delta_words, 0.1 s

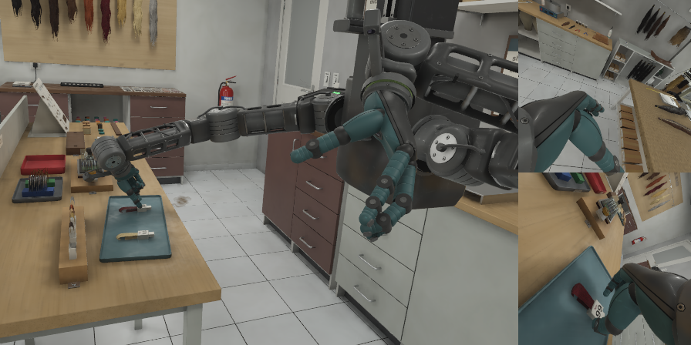R -341 475 1226, 45 88 13, -27 -1 96, 28, tips 15 17 124, 15 77 125, 6 44 74, -10 40 66. L 90 132 431, -75 59 -30, -56 -33 76, 96, tips 15 12 123, 21 -106 124, 4 -106 125, -13 -107 122. Base. Camera 512, 2 28 96, 100 -8 0

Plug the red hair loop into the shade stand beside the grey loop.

R down 5 near 2 tipaway 0 close 7t500505500i500495500m500500500r500500500 L right 0 B500500500
